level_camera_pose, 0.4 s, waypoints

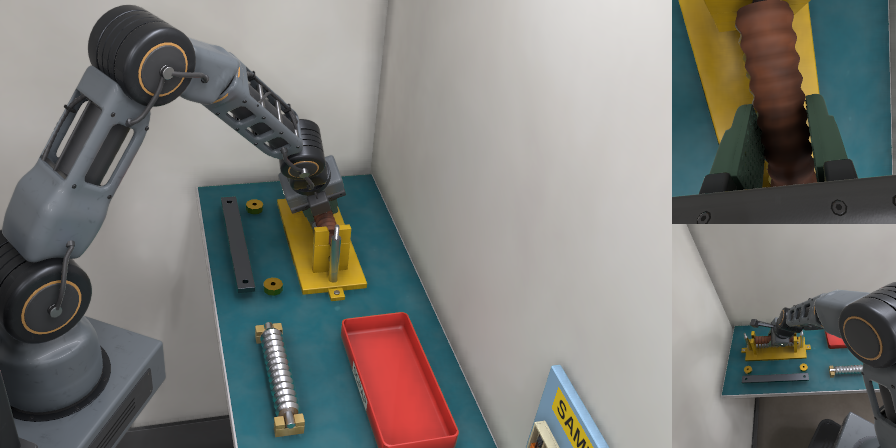R 21 815 1138, 19 87 46, 93 -31 21, 33. Camera 898, 4 60 80, 100 -6 0
R505704534519587546593469521033

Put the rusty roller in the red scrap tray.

R505688533519587545593469521015
